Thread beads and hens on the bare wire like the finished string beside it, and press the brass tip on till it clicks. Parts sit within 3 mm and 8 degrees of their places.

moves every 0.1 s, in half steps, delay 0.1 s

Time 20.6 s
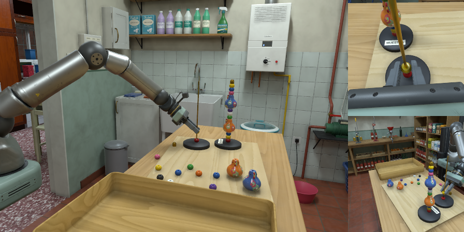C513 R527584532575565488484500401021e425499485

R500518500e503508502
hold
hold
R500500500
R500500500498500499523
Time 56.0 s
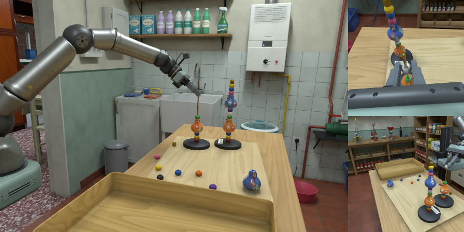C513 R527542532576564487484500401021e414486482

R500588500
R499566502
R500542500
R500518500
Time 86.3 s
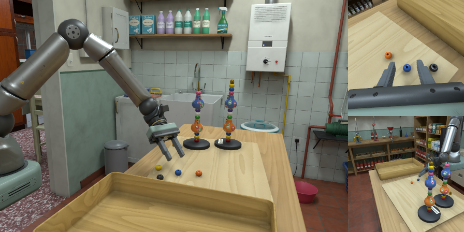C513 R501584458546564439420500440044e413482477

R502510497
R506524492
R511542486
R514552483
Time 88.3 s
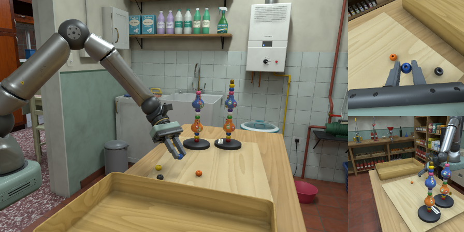C513 R505580460549564441423500436022e414483475

R520416572500478500500
R520418572500478500500
R520418572500478500500
R521418573500478500500
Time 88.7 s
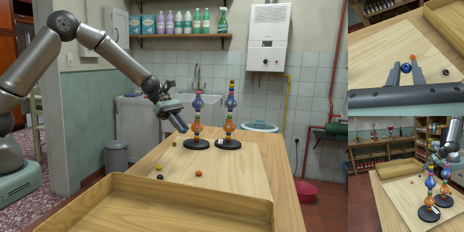C513 R509564474557564449434500425022e406476474

R522418576500476500500
R522422576500476500500
R524424575500478500500
R526424580500478500500
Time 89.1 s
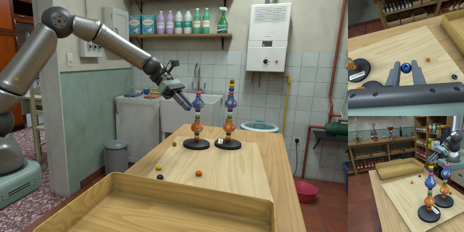C513 R513546490565564460448500415022e402473474

R527426582500476500500
R527430582501476498500
R528432584501478498500
R530434585500478500500
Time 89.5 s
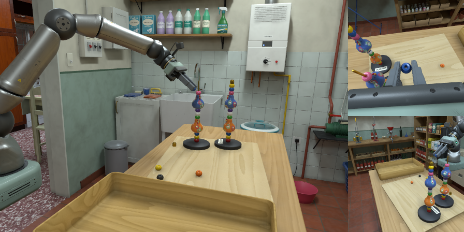C513 R519528510572565473465500406022e403475476

R530436585498478499500e532530518
R529440579500478497500
R522456559501484498500
R515472540501490498500
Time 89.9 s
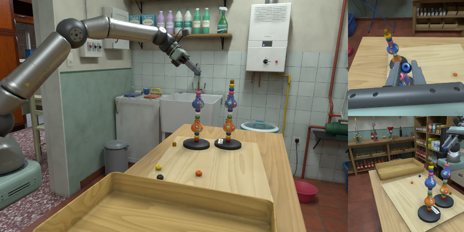C513 R526514528575564485481500402022e410481480

R508486519500494500500
R502498504500498500500
hold
hold
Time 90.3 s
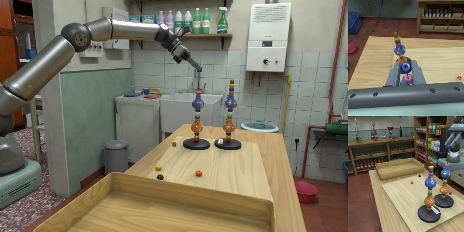C513 R527512532576564488484500401022e412484483

R502512501
R502526501
R500538500
R498544499
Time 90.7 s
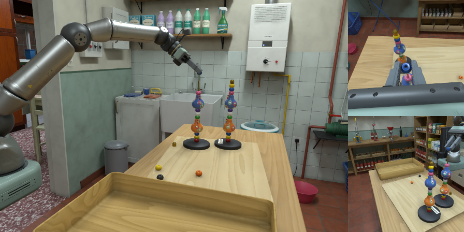C513 R527516532576564488484500401022e412484483

R500538500
R500532500
R500540500
R500548500
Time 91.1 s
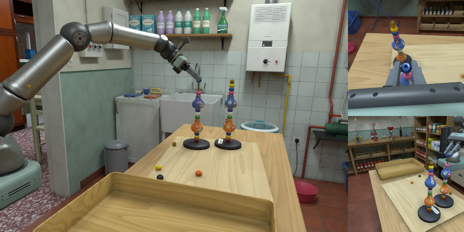C513 R527524532576564488484500401022e412484483

R500544500
R499530502
R499516502
hold
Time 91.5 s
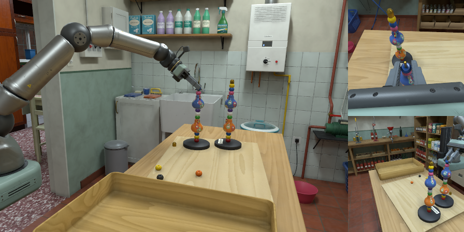C513 R527533532576564488484500401022e412484483

hold
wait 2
R501500498500500500522
hold
R500500500
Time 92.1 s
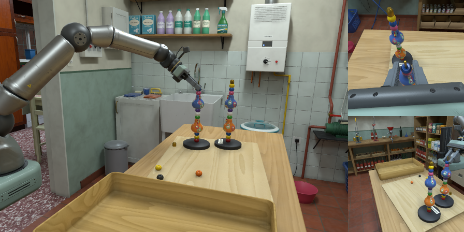C513 R527533532576564488484500401042e412484483

hold
R492496501
R479492504
R457494499500502500500
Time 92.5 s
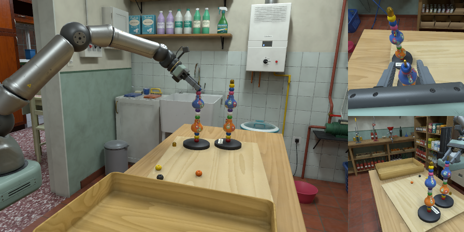C513 R526532532576564488484500401044e412484483

R436502487500508500500
R432518467500516500500
R442544444500522500500
R456560427499526502500
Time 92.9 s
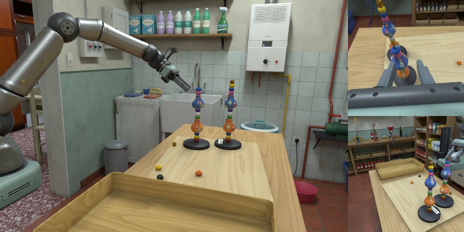C513 R513535527575564482476500403044e403477481

R461564423499528502500
R464564423500530500500
R465566421500530500500e499498492
R462564422502528501500
